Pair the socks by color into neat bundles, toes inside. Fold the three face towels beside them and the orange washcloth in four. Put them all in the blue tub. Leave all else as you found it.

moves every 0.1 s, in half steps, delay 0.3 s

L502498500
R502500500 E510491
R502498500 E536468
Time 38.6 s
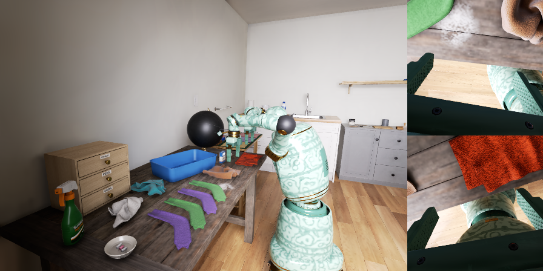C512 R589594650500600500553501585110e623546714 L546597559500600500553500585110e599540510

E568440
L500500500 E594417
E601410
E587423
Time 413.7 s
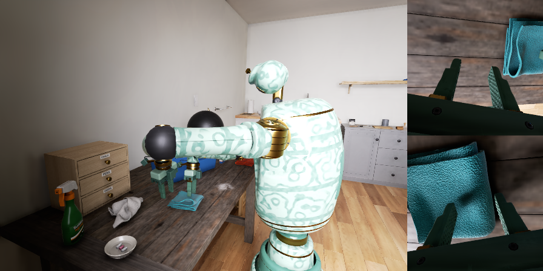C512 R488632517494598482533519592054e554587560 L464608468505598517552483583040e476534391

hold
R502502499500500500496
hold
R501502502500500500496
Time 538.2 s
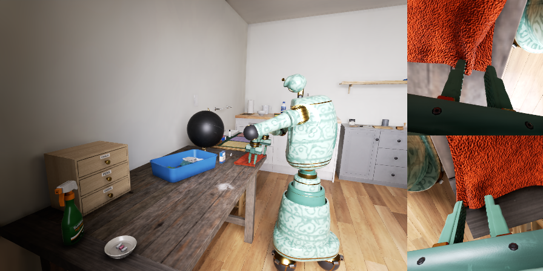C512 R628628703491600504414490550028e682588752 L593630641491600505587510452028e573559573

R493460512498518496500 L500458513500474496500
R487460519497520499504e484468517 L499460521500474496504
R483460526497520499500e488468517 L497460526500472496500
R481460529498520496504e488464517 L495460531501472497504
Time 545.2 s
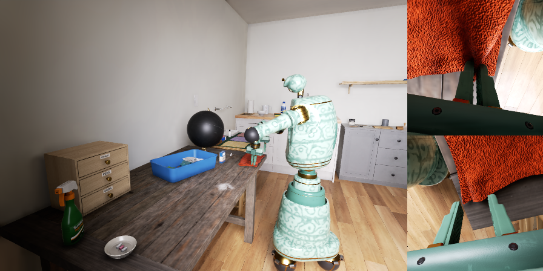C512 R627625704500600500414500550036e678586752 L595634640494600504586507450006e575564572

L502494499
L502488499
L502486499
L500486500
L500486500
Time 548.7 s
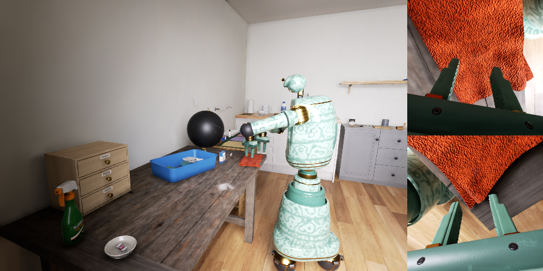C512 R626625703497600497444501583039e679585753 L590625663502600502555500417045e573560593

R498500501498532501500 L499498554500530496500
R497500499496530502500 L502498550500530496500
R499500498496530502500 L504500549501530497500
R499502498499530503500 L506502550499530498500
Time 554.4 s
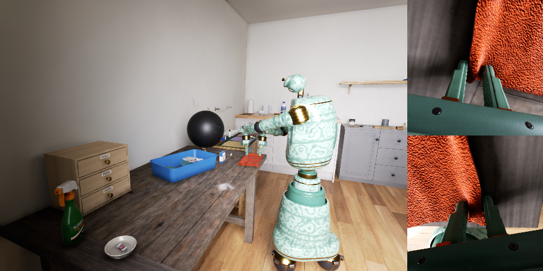C512 R623634704487599493531511595020e687590751 L597635710506599487469489406018e608564648

hold
R501504502500500500496 L500506500500500500496
hold
R501504502502500499497 L500506500500500500497
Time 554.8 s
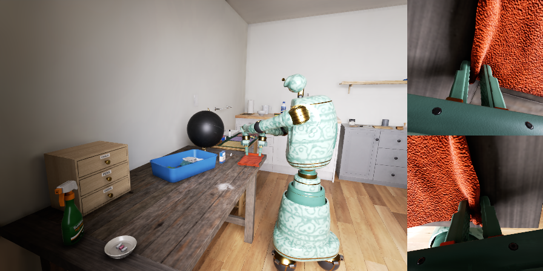C512 R623634704486599492531512595016e688590751 L597636710506599487469490405016e608564648

hold
hold
R500504500500500500497 L500506500502500499497
hold
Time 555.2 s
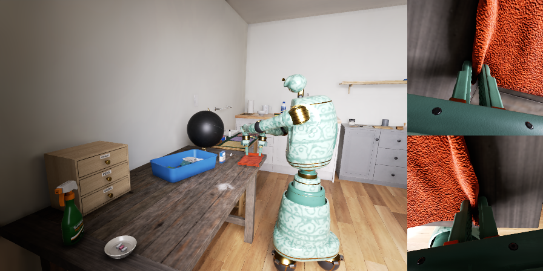C512 R623634704486599493530511595011e688590751 L597635710506599487469489406012e608564648

L500506500500500500497
hold
R501504502499500498497
R501504502500500500505
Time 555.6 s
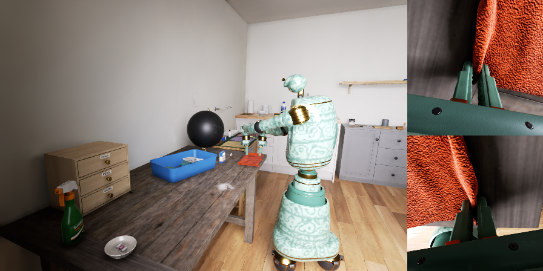C512 R623634704486599492530511595008e688590751 L597635710506599487469489406008e608564648

R500504500500500500505
R500504500502500499505
hold
hold
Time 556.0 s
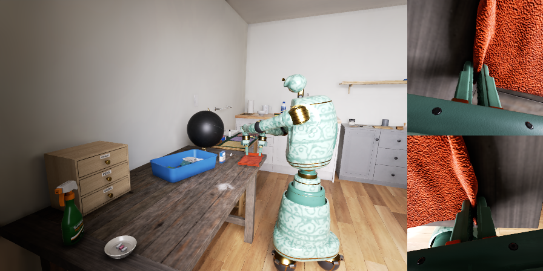C512 R623634704486599492530512595007e688590751 L597635710506599487469489406008e608564648

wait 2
R497486495504500498500 L497490495504500498500
R494468487505500497500 L494472487507500497500
R490458478507500497500 L487460477507498497500
R489454472510500497500 L486452471509498496497e435488447
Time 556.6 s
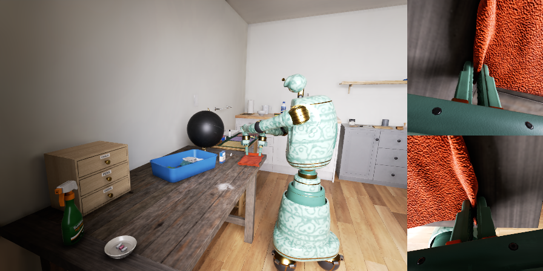C512 R623634704487599493531511595007e686590751 L597635710506599487469489406008e606565647

R486450467513500496500 L485448465513500496500e430486434
R484448461517500494500 L482446458517500494500e431490420
R479450452519500493500 L477446451519498493500
R477456447521498492500 L476452445521498492500
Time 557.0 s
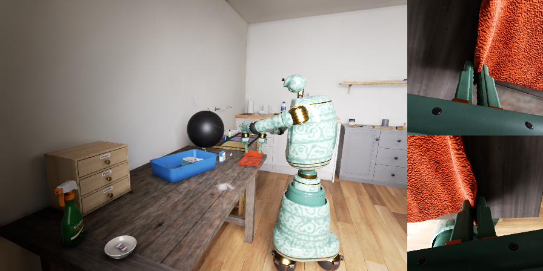C512 R621625699488599499531504595007e673585750 L595627705509599493469496405006e592563635

R476464445523498493500e384418453 L473462440521500492500
R476474441522500494500e392408441 L473474435521500492500
R475482439522500494500e405414428 L473482435521498492500
R476486441521500492500e426436416 L472486438522500494500
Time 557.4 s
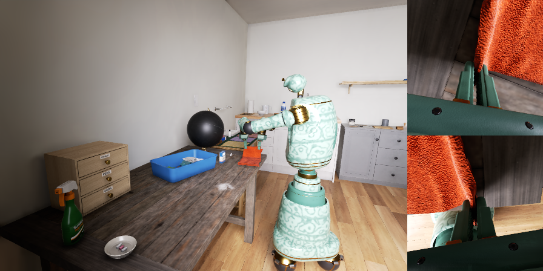C512 R616615688493599514530489595007e648570743 L590616694513599508470512405006e579563615

R479494442517500494500e444458416 L474494441520500495500
R480504445513500496500e457464421 L478504446515500495500
R481514451513500496500 L478514450513500496500
R481520456512498497500 L478520455515498495500
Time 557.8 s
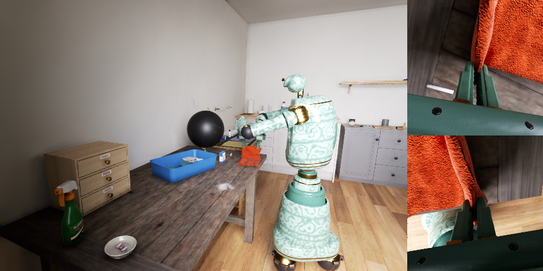C512 R610611675499595530529472591007e631555725 L584613681518596523471528409006e575567594

R484530457512498497500 L482530458515498495500
R486534462512498497500 L484532463513500496500
R493522477 L491522478
hold
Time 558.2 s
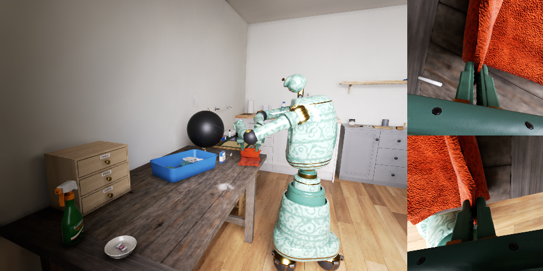C512 R606615665502592540528461588007e625553709 L580617671521592534473539412006e578572579

R503502501500500500500
hold
L499498498
R501502497 L498500496
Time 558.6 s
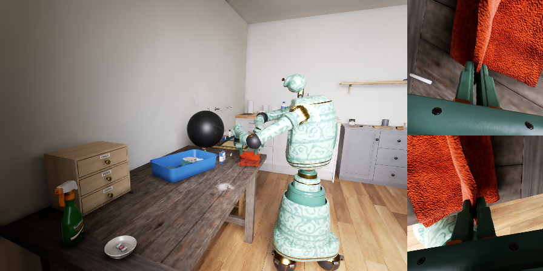C512 R604619661502590544527457586007e625555704 L579621667523590537473543414006e579574575

R498514487 L495512489503500501500
R497526475502500499500 L491524477504498500500
R495532467504500498500e506532457 L490528469505498497500
R493534468504500498500e509534454 L488528470
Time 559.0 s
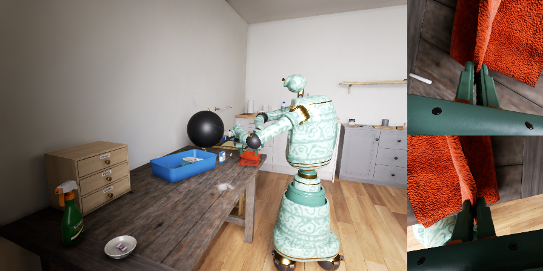C512 R604619660503590544527457586007e625556702 L578621666523590538473543414006e580575574

R494534469504498498500e511532455 L486528471504500500500
R495530471503498501510 L487526473504500500504
R499518479500500500503 L492516479
R498506487 L497504490500498500508
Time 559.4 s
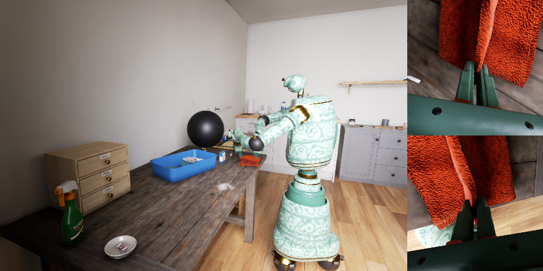C512 R602627654504588547527454585007e626563692 L576628660524588540474546415006e583577568

R499500494498500501509 L500498496
R500498496498500501518 L500498496498500501510
R499498494 L499498494
R499498494498500501500 L500498496
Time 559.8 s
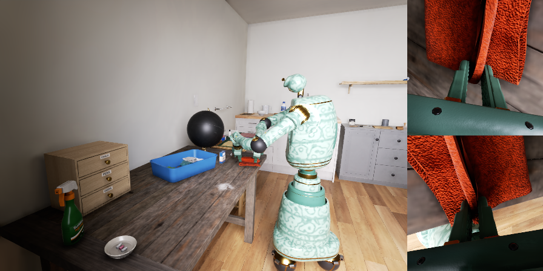C512 R601630650504588547526454585015e627565688 L575631656524588541474547415018e584578565

hold
hold
hold
R497500490490500503500 L497500488488500503500
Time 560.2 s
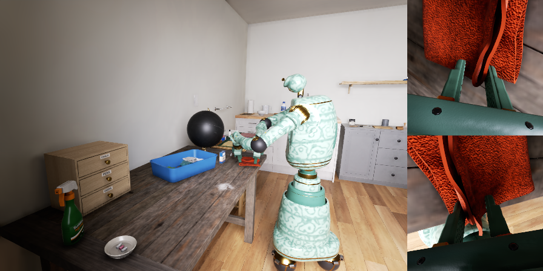C512 R601630649503589546526455585028e627565688 L574630655524588541474546415028e584577565

R495500480480500505500 L492500479478500506500
R493500477475498508500e506524526 L491498478475500508500
R493502477475500508500 L493498477475500508500
R494502474477500507500 L495500476477502507500
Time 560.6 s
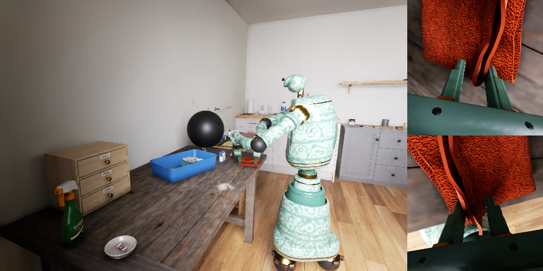C512 R601630648502591542527459587028e628566690 L574630653522591536473541413028e582576566

R494500474479500508500 L495500476478502506500
R493500477479500508500 L493498477477500509500
R494496478478500506500 L493496481479500508500
R498492486482500504500 L495494485482500504500
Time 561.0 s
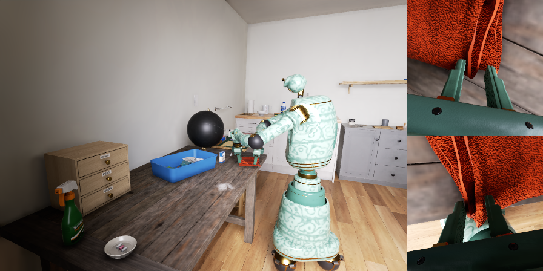C512 R599630642497597525529477593028e629570695 L572630648517597519471523407028e579572568

R498486492487500504500 L497488490488500503500
R500478496490500503500 L499482494490500503500
R501474497492500502500 L501480493490500503500
R501482497 L500486496
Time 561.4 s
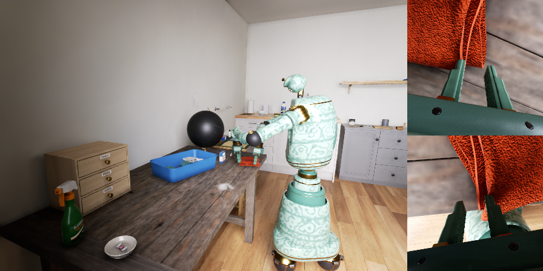C512 R598629639493599511529492595028e631573699 L570629644513599505471509405028e577569571

hold
L500498500
hold
hold
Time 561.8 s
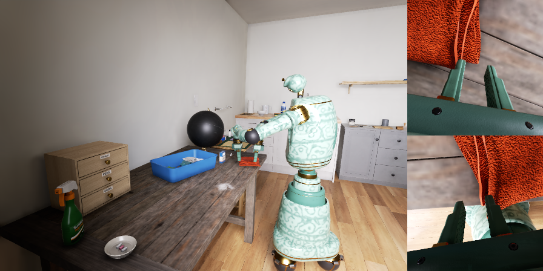C512 R598625638491599506529497596028e630571701 L570626643511599500471504404028e576567572

hold
R514488524498492501503 L505494502499500503504
R528476549497482499505 L510490506499498503508
R536470560497480499500e512498576 L514488515497496504500
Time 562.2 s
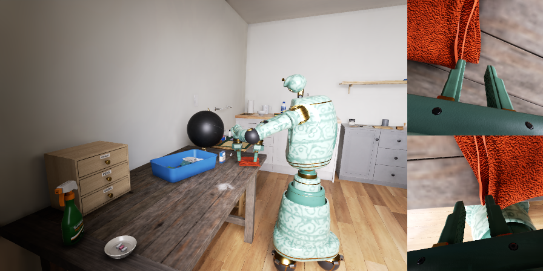C512 R597625638491599506529496595028e630571701 L570626644511599500471504404028e576566572

R537472562496480497503 L515490517497496504504
R538474566496480497500 L516494519497498504500
R539474568496480497500 L519496522497498504503
R544476574498478496500e533490577 L525498528497496504500
